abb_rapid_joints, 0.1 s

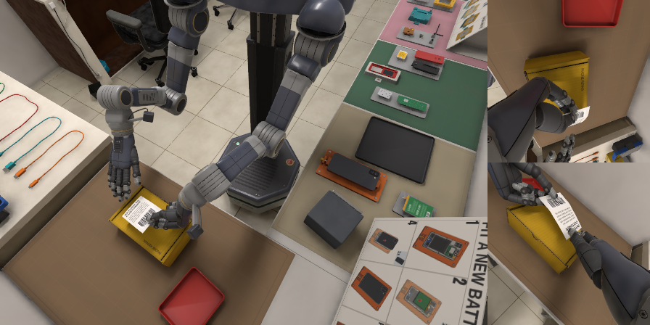R joints 15 38 -16 97 24 -97 5, 550 -164 949, -4 18 -98, 99 17 -1, 29, tips 55 104 74, 27 144 97, 4 153 102, -17 145 97, -40 123 85. L joints -12 53 4 63 27 -85 127, 673 -25 985, 45 -88 -19, -4 -23 97, 0, tips 16 -40 124, 24 -51 125, 7 -50 125, -10 -43 56, -22 -41 51. Torso joints 560. Base. Camera 745 314 1639, -44 -25 -86, -42 91 -5
T_ROB_R: MoveAbsJ [15.5,38.1,-15.8,97.0,23.7,-96.7,4.7], vmax, fine, tool0;
T_ROB_R: g_MoveTo 29.2;
T_ROB_R: Set_thumb [55.3,104.0,74.3];
T_ROB_R: Set_index [27.1,143.5,96.7];
T_ROB_R: Set_middle [4.4,152.9,102.2];
T_ROB_R: Set_ring [-17.4,144.6,97.1];
T_ROB_R: Set_little [-39.7,123.1,85.1];
T_ROB_L: MoveAbsJ [-12.3,52.9,3.9,63.4,26.7,-85.0,126.7], vmax, fine, tool0;
T_ROB_L: g_MoveTo 0.0;
T_ROB_L: Set_thumb [15.5,-40.2,123.9];
T_ROB_L: Set_index [23.6,-51.2,124.8];
T_ROB_L: Set_middle [7.0,-50.2,125.0];
T_ROB_L: Set_ring [-10.0,-43.1,55.7];
T_ROB_L: Set_little [-21.8,-41.5,50.8];
Set_torso [560.2];
Set_base [0.0,0.0,0.0];

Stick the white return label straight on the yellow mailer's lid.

T_ROB_R: MoveAbsJ [12.7,39.3,-16.5,95.5,22.9,-96.6,7.8], vmax, fine, tool0;
T_ROB_R: Set_thumb [54.7,103.8,74.3];
T_ROB_R: Set_index [27.2,143.5,96.7];
T_ROB_R: Set_middle [4.4,153.1,102.1];
T_ROB_R: Set_ring [-17.1,145.1,97.3];
T_ROB_R: Set_little [-39.8,122.4,85.6];
T_ROB_L: MoveAbsJ [-12.5,52.9,1.4,63.3,22.6,-84.9,127.2], vmax, fine, tool0;
T_ROB_L: Set_thumb [16.3,-54.5,118.7];
T_ROB_L: Set_index [22.1,-45.4,122.5];
T_ROB_L: Set_middle [5.5,-41.8,120.4];
T_ROB_L: Set_ring [-10.1,-43.3,55.5];
T_ROB_L: Set_little [-21.4,-41.5,50.7];
